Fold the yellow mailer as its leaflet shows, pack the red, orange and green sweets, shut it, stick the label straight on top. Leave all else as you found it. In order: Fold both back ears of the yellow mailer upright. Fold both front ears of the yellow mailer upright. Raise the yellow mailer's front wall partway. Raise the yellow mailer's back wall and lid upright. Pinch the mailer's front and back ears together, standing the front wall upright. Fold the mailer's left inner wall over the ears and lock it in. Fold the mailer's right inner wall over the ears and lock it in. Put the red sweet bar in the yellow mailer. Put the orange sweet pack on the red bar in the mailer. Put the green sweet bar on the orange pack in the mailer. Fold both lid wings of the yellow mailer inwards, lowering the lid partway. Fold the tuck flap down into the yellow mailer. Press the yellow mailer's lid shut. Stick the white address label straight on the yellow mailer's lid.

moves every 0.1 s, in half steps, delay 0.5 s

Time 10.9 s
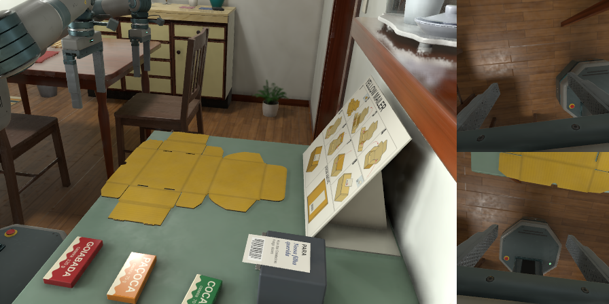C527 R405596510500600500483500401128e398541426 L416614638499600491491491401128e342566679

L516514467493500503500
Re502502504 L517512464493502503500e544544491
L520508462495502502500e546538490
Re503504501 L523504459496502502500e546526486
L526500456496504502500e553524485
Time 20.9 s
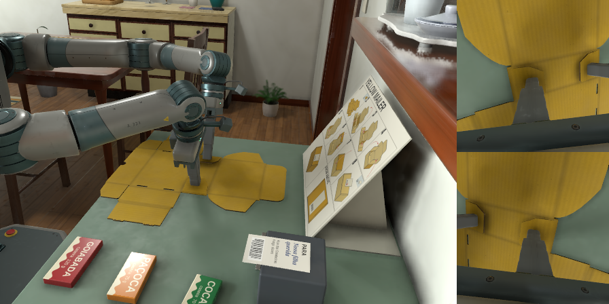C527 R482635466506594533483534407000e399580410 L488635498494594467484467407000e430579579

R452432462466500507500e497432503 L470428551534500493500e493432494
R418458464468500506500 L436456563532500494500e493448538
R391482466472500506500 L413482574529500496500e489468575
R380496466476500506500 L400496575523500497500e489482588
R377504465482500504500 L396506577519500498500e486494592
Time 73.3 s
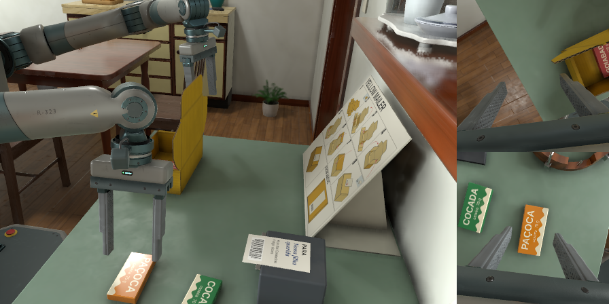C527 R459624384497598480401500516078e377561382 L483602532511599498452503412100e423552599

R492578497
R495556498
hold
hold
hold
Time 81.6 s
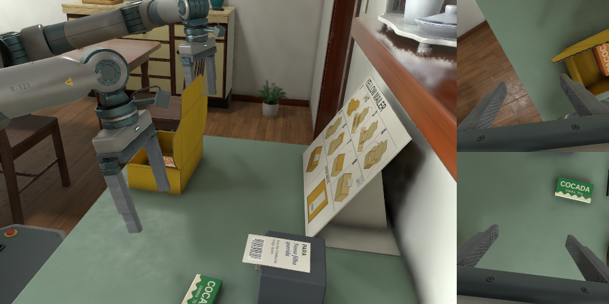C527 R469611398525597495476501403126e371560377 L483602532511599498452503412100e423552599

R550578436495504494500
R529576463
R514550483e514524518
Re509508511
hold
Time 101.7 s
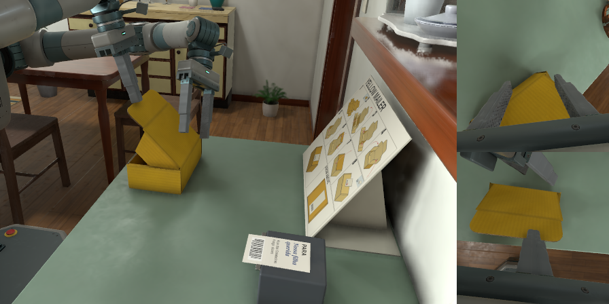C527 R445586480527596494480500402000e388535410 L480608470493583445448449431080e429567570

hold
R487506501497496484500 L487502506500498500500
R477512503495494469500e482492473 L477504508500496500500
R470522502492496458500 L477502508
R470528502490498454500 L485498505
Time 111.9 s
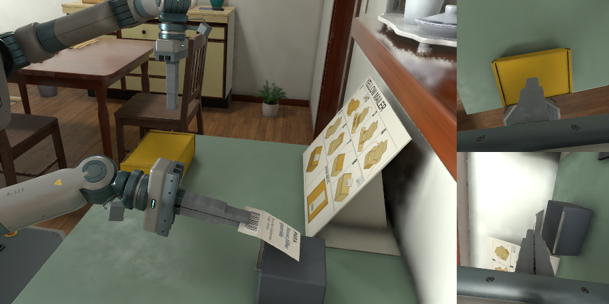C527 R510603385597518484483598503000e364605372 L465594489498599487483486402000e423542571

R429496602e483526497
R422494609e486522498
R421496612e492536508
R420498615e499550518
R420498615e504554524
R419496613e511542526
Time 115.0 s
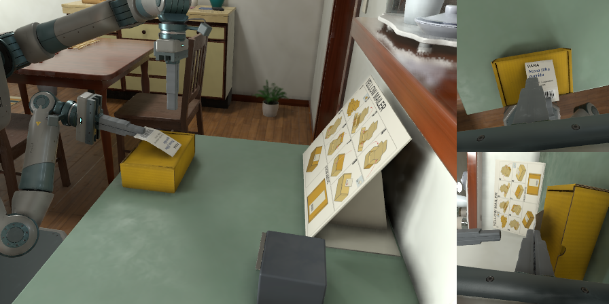C527 R447609485597518484483598503000e374658438 L465594490498599487483486402000e423542570

hold
R495500498500496500500 L498522490504500500500
R492502497500492500500 L499546478510500498500
R491516495500492500500 L498568470514500498500
R494530496 L498574466516500497500
R496534500 L499574468516500497500
R498530501e474516481 L498574470515500495500
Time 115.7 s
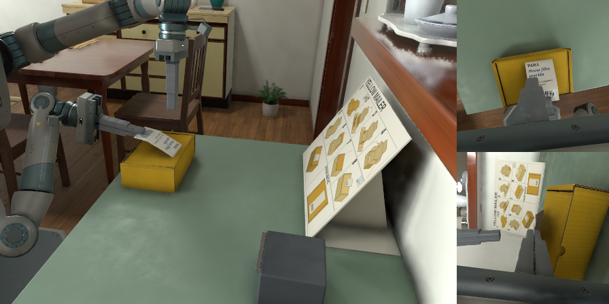C527 R447609484597518484483598503000e373658437 L465594489498599487483487402000e423542570

R498520501 L497572479
R498510501 L497566488
L498558496e506528495
L498546501
L498528501500500500500
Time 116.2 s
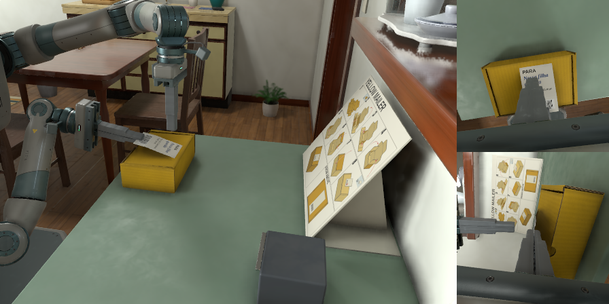C527 R446614484598518487482598502000e368661433 L465609483499600498483498401000e424549559

R498496501500500500514
R498494501
R498492501
R496490500
R490488502
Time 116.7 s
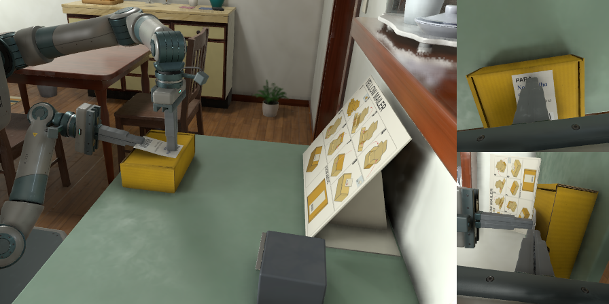C527 R446616484598518487482598502000e367662432 L465620481500600500483500401000e425553557

R477488503
R465490505
R454494505
R455492498e483518521 L496504502
R471482460500508500500e474528529 L492492501
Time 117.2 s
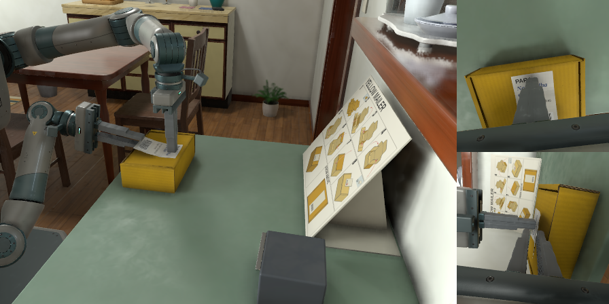C527 R445615484598518487482598502014e368661433 L465620481500600500483500401000e425553557

R493470416501516502500e469532538 L482480504
R516464383501518502500e475522518 L456478509
R533462372499514503500e489500476 L435486511
R547464370499510503500e502482436 L441506511
R556466370e504470411 L464522507
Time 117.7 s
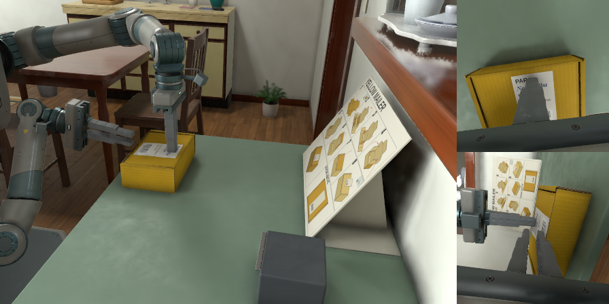C527 R438613483598518487482598502014e366664437 L465620481500600500483500401000e425553557

R561470372e503466403 L486522504
R562468374500502500500e499464404 L495512502
R563468376500502500500e498462407 L492490501
R559468382500502500500e496462417 L482478504
R541476416e495472441 L458476508
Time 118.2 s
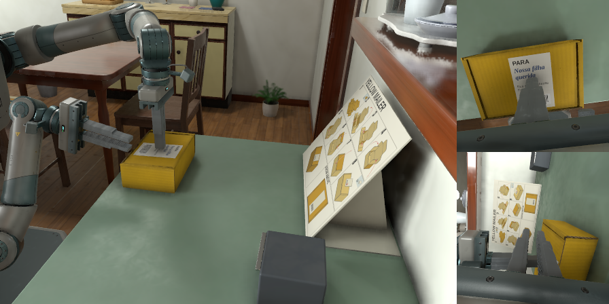C527 R445606458596520479480598504014e364664432 L456619483501600500483500401000e425551562

R519484454 L435486511
L441508511
L465524509
L486524504
hold
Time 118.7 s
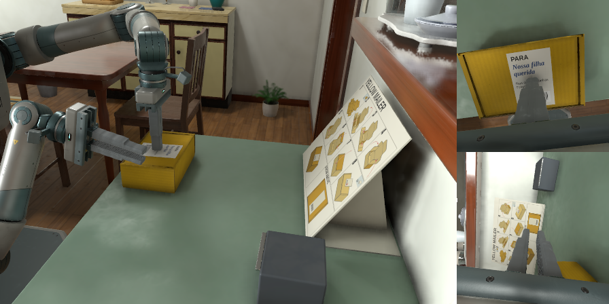C527 R458601434595521477479598505014e364657414 L453619483500600500483500401000e425550564

hold
hold
R498500501500500500540 L494464505
R498498501500500500540 L489424514e488460508
R498498501500500500532 L489398540e485446535
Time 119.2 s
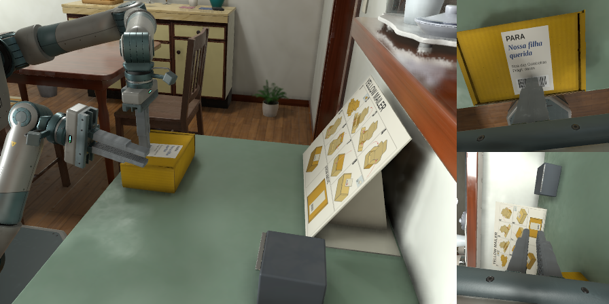C527 R458600432595521477480598505014e363656412 L446621485501600500483500401000e425550567

L491402572500500500520e485448564
L495426603e487464593
L499444621501500502534e487478609
L500454627e484484617
L499456630501500502520
L497458631
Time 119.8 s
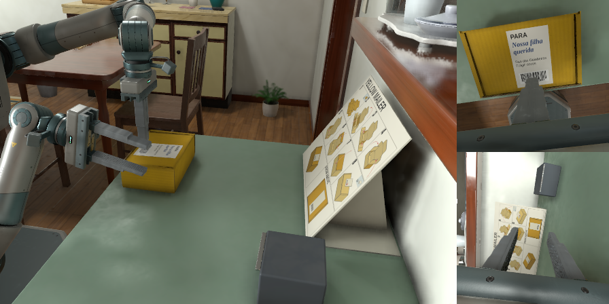C527 R458600432595521477480598505060e363656412 L445610488500600500483500401000e423542572

L498460623
L499472590
L499484551
hold
hold
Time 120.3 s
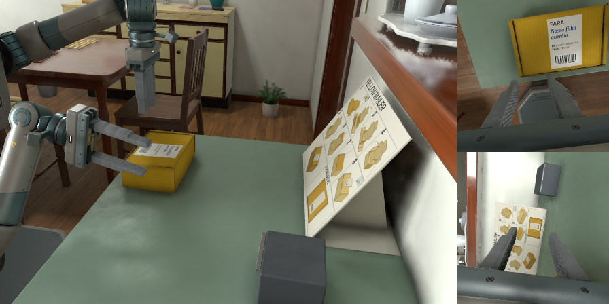C527 R458600432595521477480598505060e363656412 L445599512500600500483500401060e419538595

hold
hold
hold
hold
hold
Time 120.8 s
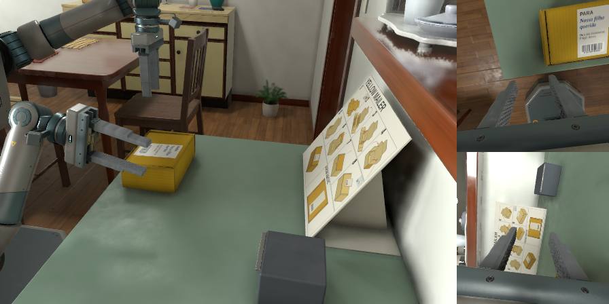C527 R458600432595521477480598505060e363656412 L445595526500600500483500401060e417538605

hold
hold
hold
hold
hold
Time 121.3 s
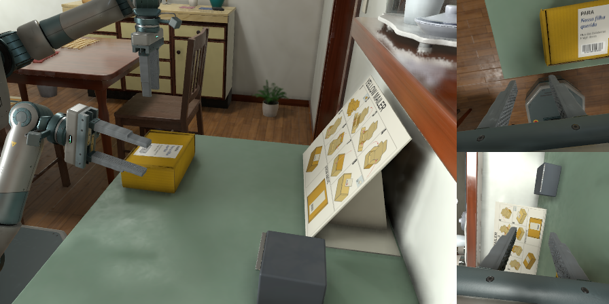C527 R458600432595521477480598505060e363656412 L445595526499600500483500401060e417538605

hold
hold
hold
hold
hold
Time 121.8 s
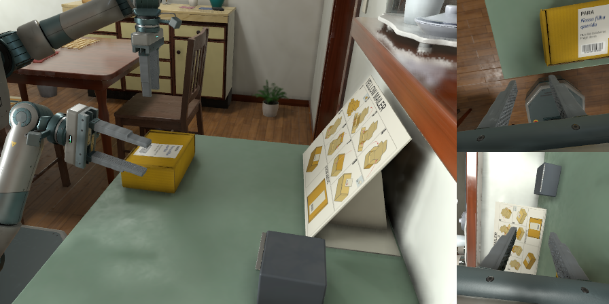C527 R458600432595521477480598505060e363656412 L445595526499600500483500401060e417538605

done
